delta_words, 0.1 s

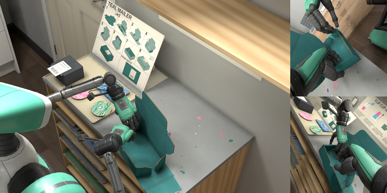R -87 1146 912, 10 97 22, 28 -24 93, 16, tips 15 32 124, 21 62 126, 4 63 126, -12 64 122, -28 65 109. L -71 1206 1048, 14 99 8, -49 0 87, 37, tips 15 -21 124, 21 -72 125, 4 -73 125, -13 -73 121, -27 -75 109. Base. Camera 2083, 0 70 71, 100 -1 0

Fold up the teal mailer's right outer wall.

R right 15 up 5 near 16 tipnear 3 ccw 10 tipleft 2 open 1t500500500i500500500m500500500r500500500l500500500 L right 1 up 28 tipaway 0 open 1t500500500i500500500m500500500r500500500l500500500 B500500500
